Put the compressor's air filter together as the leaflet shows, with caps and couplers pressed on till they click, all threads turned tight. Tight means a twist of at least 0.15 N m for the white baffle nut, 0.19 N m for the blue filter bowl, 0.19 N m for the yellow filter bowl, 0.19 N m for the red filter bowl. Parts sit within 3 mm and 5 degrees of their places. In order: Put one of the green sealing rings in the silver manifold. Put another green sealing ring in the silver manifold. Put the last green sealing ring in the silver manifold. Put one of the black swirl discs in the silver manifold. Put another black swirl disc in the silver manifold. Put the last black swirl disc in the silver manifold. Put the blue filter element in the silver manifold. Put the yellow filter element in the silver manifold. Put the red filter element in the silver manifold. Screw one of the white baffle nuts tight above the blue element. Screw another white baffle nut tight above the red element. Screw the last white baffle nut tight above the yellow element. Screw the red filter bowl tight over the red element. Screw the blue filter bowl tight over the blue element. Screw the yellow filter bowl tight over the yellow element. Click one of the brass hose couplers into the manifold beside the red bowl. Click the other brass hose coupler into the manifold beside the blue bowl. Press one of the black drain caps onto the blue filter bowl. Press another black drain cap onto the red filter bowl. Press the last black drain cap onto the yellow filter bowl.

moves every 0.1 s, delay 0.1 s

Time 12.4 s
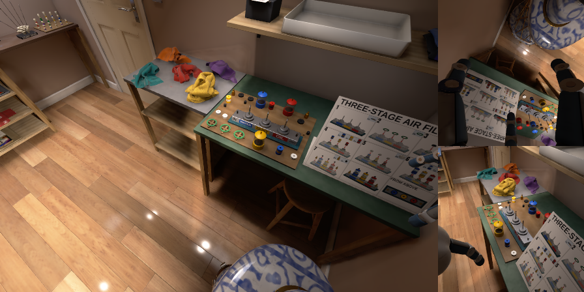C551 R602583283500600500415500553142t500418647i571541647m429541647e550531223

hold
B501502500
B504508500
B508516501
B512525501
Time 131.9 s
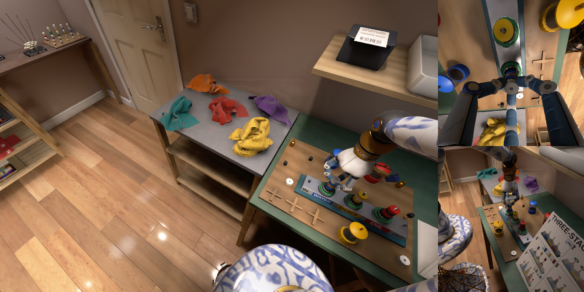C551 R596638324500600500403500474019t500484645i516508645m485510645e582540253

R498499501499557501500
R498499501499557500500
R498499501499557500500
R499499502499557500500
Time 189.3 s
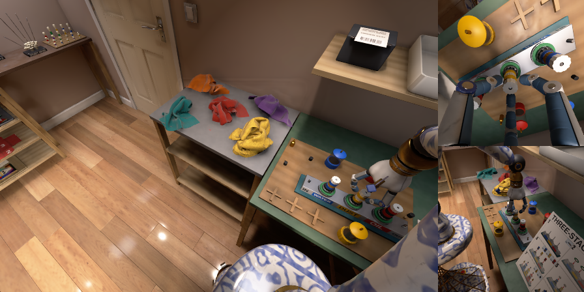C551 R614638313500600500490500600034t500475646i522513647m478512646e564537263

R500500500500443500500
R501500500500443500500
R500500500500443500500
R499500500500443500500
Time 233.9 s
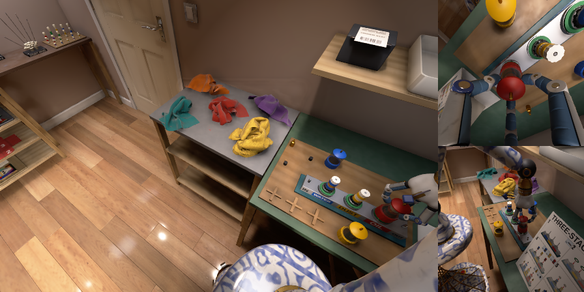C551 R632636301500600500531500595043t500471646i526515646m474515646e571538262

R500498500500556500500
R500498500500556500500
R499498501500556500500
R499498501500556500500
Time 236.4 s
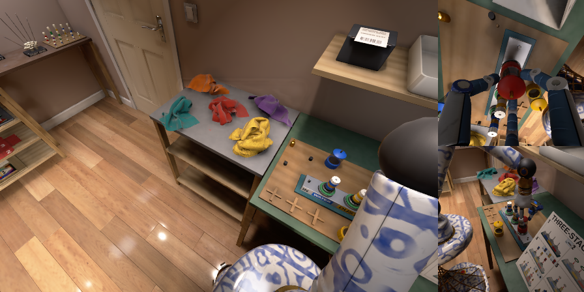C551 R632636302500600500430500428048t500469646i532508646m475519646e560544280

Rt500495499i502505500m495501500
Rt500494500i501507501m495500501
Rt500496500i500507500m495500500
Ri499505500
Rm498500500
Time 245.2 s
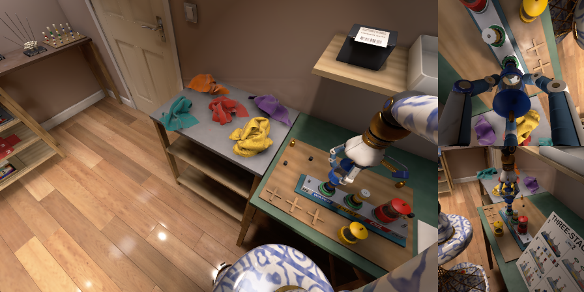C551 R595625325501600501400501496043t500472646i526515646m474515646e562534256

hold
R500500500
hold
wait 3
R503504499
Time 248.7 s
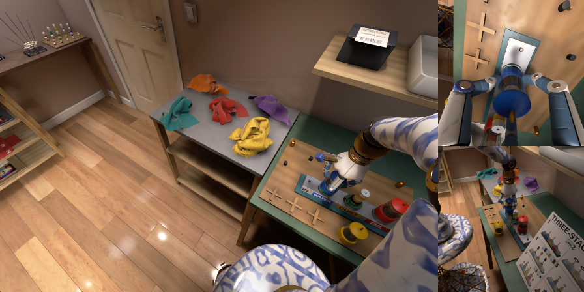C551 R595643324500600500576500564043t500472646i526515646m474516646e560537266

R501499500500556499500
R501498500500556500500
R501498500500556500500
R501499500500556500500
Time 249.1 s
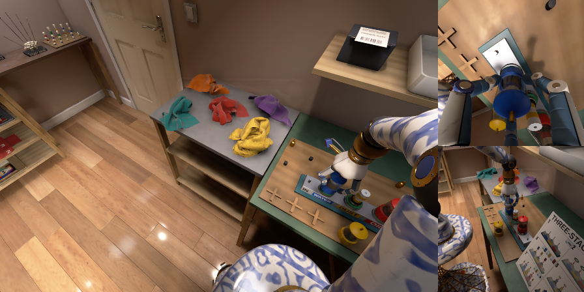C551 R595643325500600500599500485043t500472646i526515646m474516646e558538268

R501499500499556499500
R501499500499556500500e489502507
R501499499500556500500
R501498499500556499500
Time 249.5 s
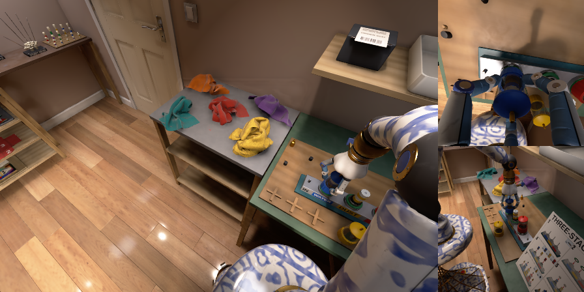C551 R595643325500600500553500415043t500472646i526515646m473516646e554538270

R501499499499556499500
R501499499500552500500
R500498499500532500500i484495494
R500498499500512500500
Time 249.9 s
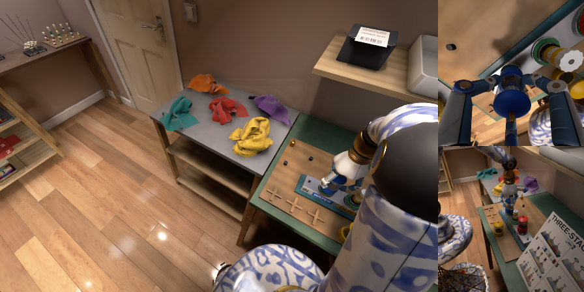C551 R596643325500600500474500403043t500472646i526515646m473516646e550539272

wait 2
R500499499t500508497i488496496m513494495
Rt500503499i496499499m504498499
Rt500499500i501500500m499500500
Rt500499500i501501500m499501500
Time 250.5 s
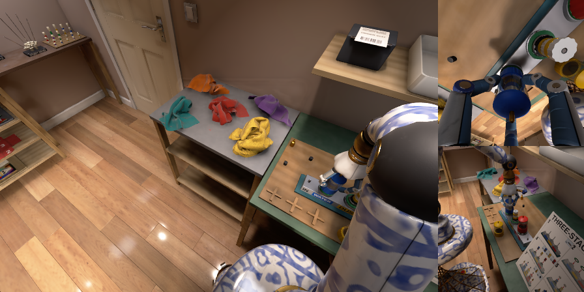C551 R596643325500600500464501407045t500471646i526516646m472516647e550539273

Rt500498500i501501500m499501500
Rt500498500i502502500m499501500
Rt500495500i504502500m497502500
Rt500495500m497502500
Rt500496500
Ri502501501
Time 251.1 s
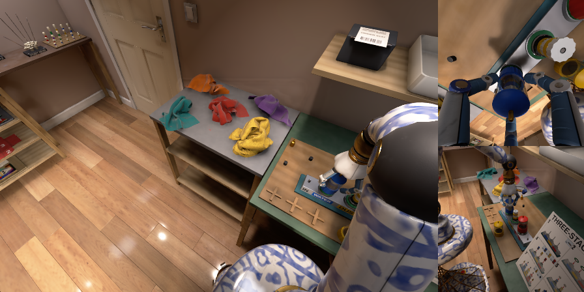C551 R596643325500600500464500407054t500466646i530518646m469518647e550539273

R500497500
R499483500t500499501
R499472500500496500500
R499479499499476500500t500499500
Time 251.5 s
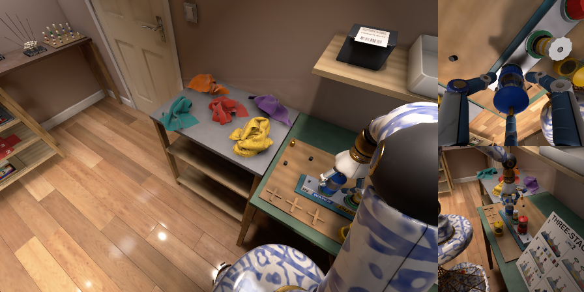C551 R596640325500600500464500407058t500464646i532519647m468518647e549538271

R500493500499455500500
R500499501500446501500
R500500500500444501500
R500500500500444500500
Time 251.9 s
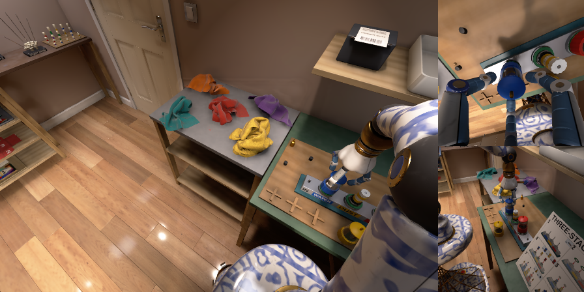C551 R595634325500600500520500402058t500463646i532519647m468519647e551537267

R500500500500444500500
R500500499500444500500
R500500500500444501500
R500499500500444501500
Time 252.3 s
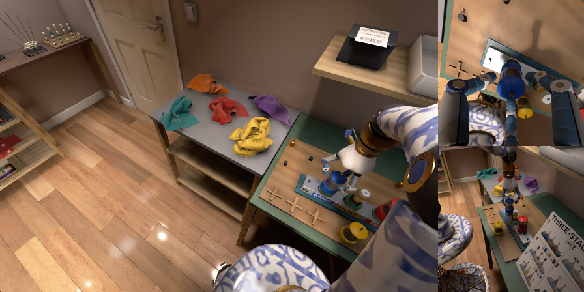C551 R596635325500600500587500451058t500463646i532519647m468519647e554536265

R500500500500444500500
R500500500500445500500
R500500500500444500500
R501500500500444501500
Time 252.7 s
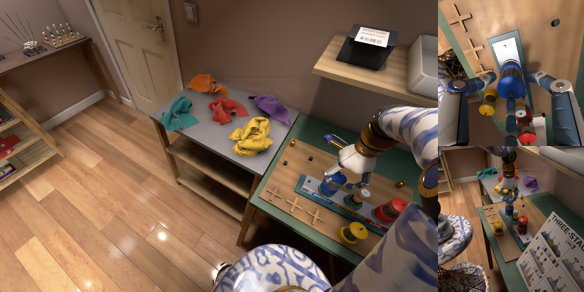C551 R596634325500600500594500533058t500463646i532519647m468519647e557536264

R501500500500444501500
R500500500500444500500
R499500499501444500500
R500500499501444500500
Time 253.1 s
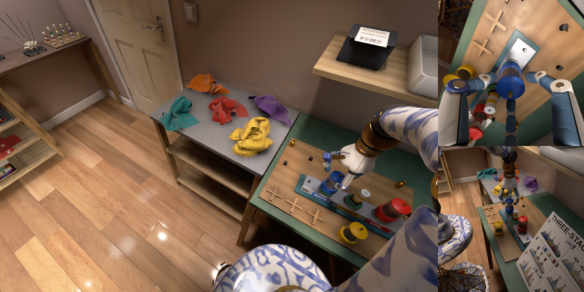C551 R596635325500600500537500593058t500463646i532519647m468519647e559536263

R501499500500444500500
R500499501500444500500
R500500500500444500500
R500500499500444500500e501500500
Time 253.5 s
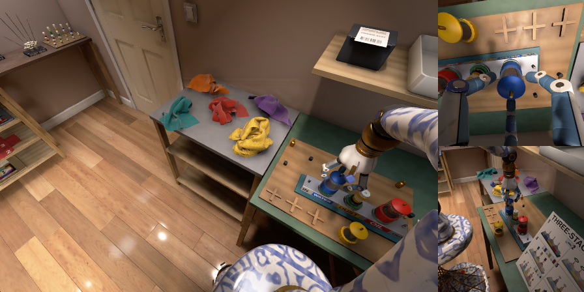C551 R596634325500600500454500589058t500463646i532519647m468519647e561536262

R500500500500445500500
R500500500500444500500
R501500499501444500500
R501500499501444500500
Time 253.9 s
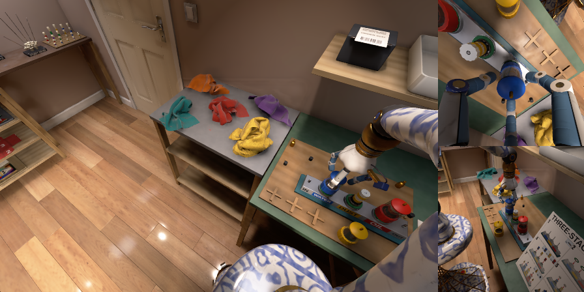C551 R596635324500600500403500524058t500463646i532519647m468519647e562536261

R500500500500448500500t500502500i497498500m502499500
R500500500500468500500t500504500i495497500m504497500
R500500500500489500500t500504500
Rt500504500i496497500m504497500
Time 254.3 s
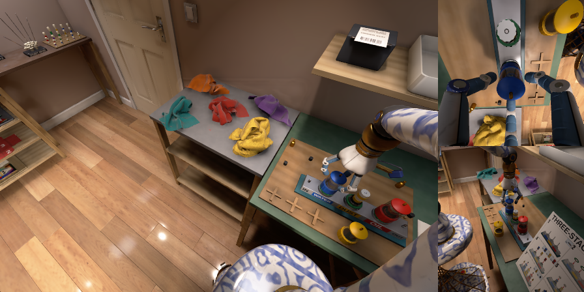C551 R596635324500600500410500456054t500464646i530517647m469518647e563536260

Rt500504500m504498500
Rt500503499i495497498m505498498
Rt500506498i490494496m511494496
Rt500511496i484491493m517490493
R501499500500504500500t500512496i484491493m517490493
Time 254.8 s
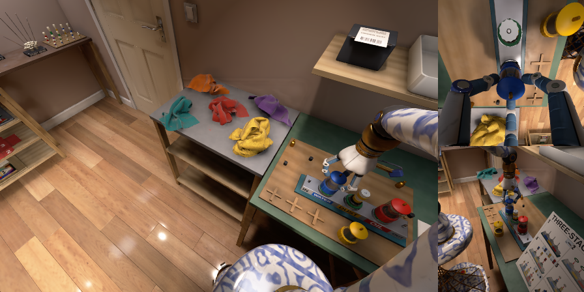C551 R596635324500600500411500455045t500469646i526514646m473516646e563536261

R501499500500523500500t500511496
R500499500500544500500
R500499500500555500500m516489493
R500499500500556500500i484492493
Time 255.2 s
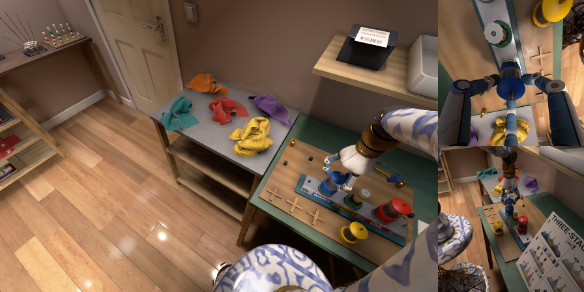C551 R596635324500600500401500488043t500471645i525514646m474516646e563536261

R500499500499556500500
R500499501499556500500
R501499501500556500500
R501499500500556500500
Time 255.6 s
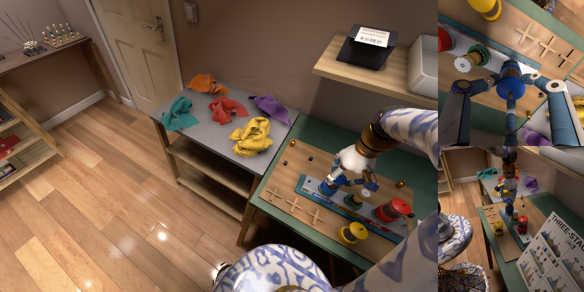C551 R596635324500600500425500566043t500470645i525513646m474515646e561536262

R501499500500556500500
R501498500499557500500
R500498500499556500500
R500499500500556500500
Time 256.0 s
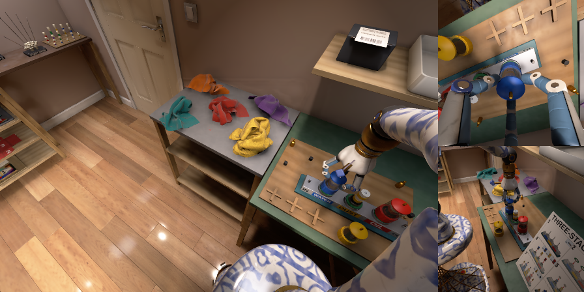C551 R596635325500600500501500600043t500470645i525513646m474515646e559536263

R500499499500557500500i483494493m515489493
R500498499500556500500
R500498500499556500500
R500499500500556500500
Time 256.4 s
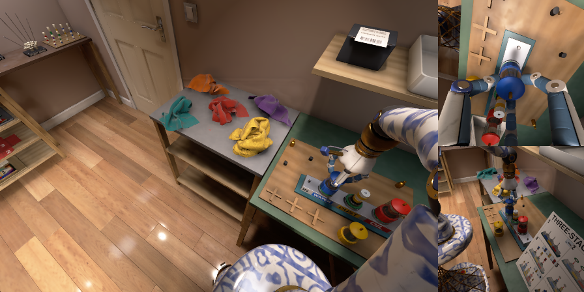C551 R596635325500600500576500565043t500470646i525514646m474515646e558536264

R500499499500556499500
R499498499500556500500
R499498500500556500500
R499498499500556500500
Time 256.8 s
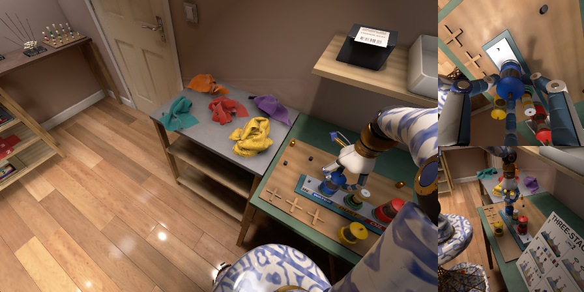C551 R596635325500600500599500485043t500470645i525514646m474515646e556536265

R499498500500556500500
R499498500500556500500
R499498500500556500500e491501505
R499499500500556500500
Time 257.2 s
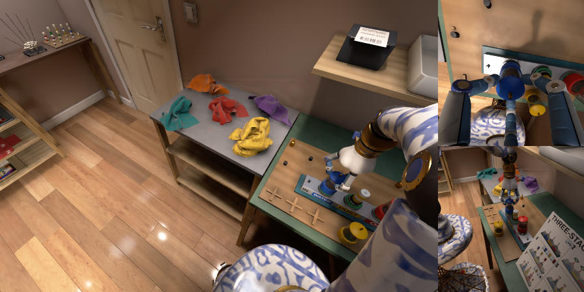C551 R596635325500600500554500416043t500470645i525514646m474515646e553536266

R499499500500556499500
R499498500500552499500
R499498500500532500500
R499498501500511500500
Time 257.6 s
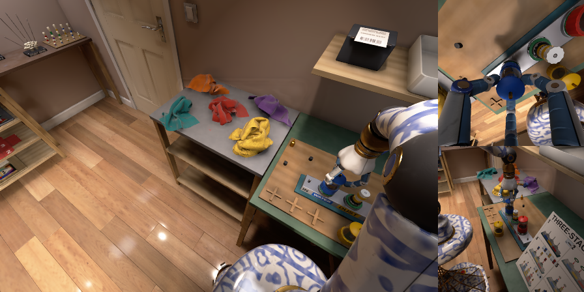C551 R596635325500600500474500403043t500470645i525514646m474515646e550537268

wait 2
Rt500508497i488494495m511491495
Rt500503499i496498499m504497499
Rt500499500i501500500m499500500
Rt500499500i501501500m499501500
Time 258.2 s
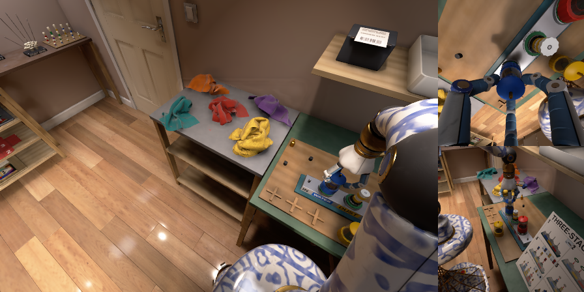C551 R596635325500600500464500407045t500470646i526514646m473515646e549537269

Rt500498500i501501500m498501500
Rt500497500i501501500m498501500
Rt500496500i502501499m497501500
R500500499t500498500
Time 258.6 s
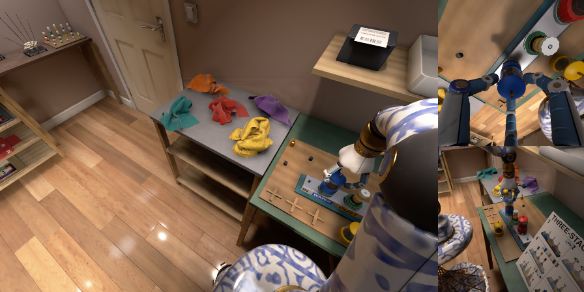C551 R595635325500600500465500406050t500467646i528516646m471517646e549537269

hold
Rt500499500i502502500m499501500
R500500500500496500500t500499501i502502501m499501500
R500500500500476500500t500498501m499501500
R500500500500455500500
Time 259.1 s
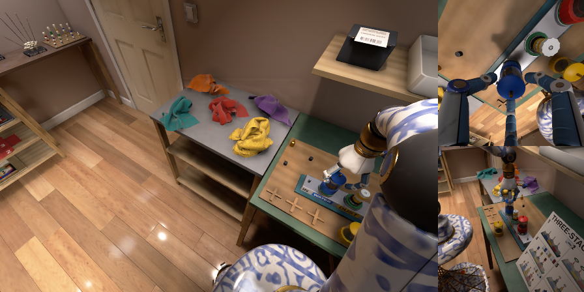C551 R595635325500600500472500404055t500464646i531518646m469518646e550537268

R500500500500446501500i501500500
R500499500500445501500
R501499500500444500500
R500500500500444500500
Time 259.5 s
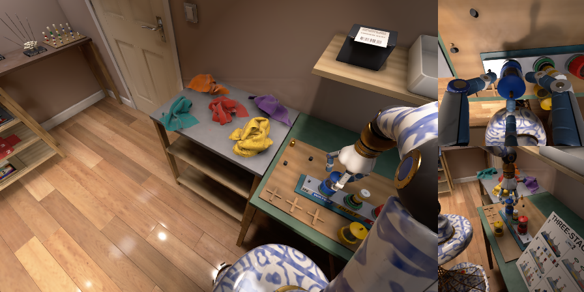C551 R595635325500600500550500413057t500464647i532518646m468518646e552537267

R500500500500444500500
R500500500500444500500
R500500500500444500500
R500500500500445501500
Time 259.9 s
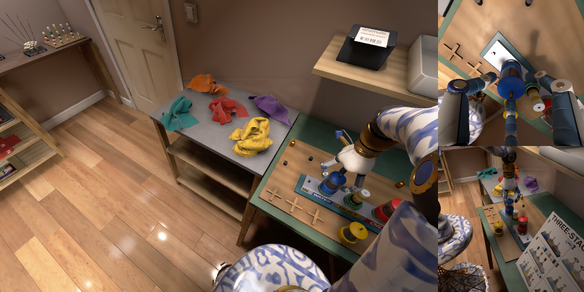C551 R595635325500600500598500481057t500463647i532518646m468518646e555536265

R501499500500445501500
R501499500500444500500
R500500500500444500500
R500500499500444500500
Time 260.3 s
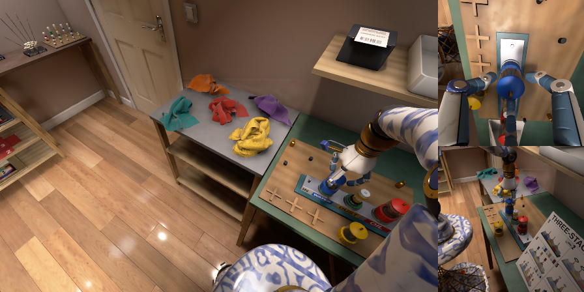C551 R596635325500600500579500561057t500463647i532518646m468518646e557536264

R500500500500444500500
R500500500500444501500
R500500500500444501500
R500500500500444500500
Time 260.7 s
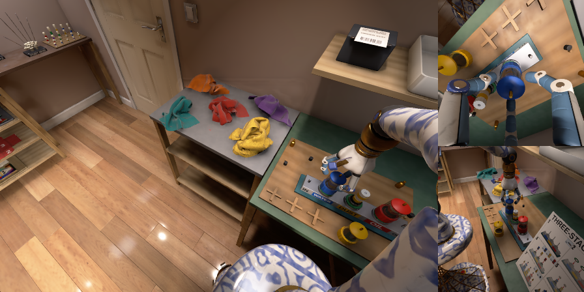C551 R596635325500600500506500600057t500463647i532518646m468518646e559536263

R500500500501444500500e501500499
R501500499501444500500
R500500499500445500500
R500500500500445500500
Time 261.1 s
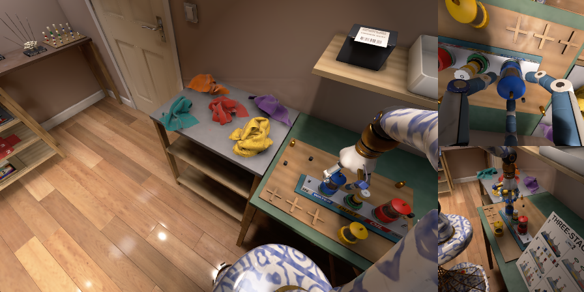C551 R596635324500600500429500570057t500463647i532518646m468518646e561536262

R500500500500444500500
R501500500500444500500
R501500500501444500500
R500500499501448500500t500503500i498499500m502499500
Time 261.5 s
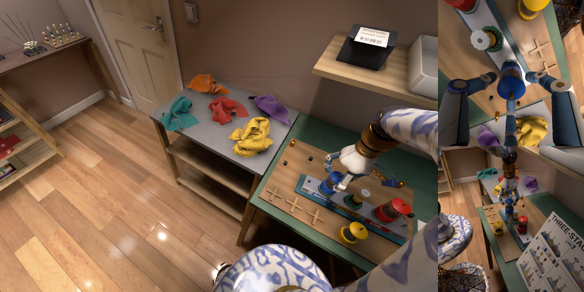C551 R596635325500600500400500493057t500463647i532518646m468518646e563536261

R500499499500467500500t500505500i496498500m504498500
Rt500505500
Rt500504500i496498500m504498500
R500500500t500501500i499500500m501499500
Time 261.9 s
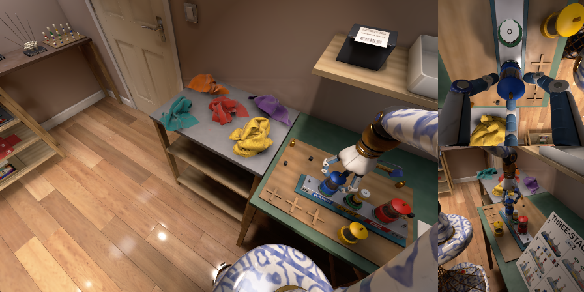C551 R596635324500600500411500454048t500469647i528516646m472517646e564536260

Rt500504499i495497499m505497499
Rt500509497i489494496m512493496
Rt500514495i483490493m518489493
R500500500500504500500i485491494
R500500500500523500500i486492494
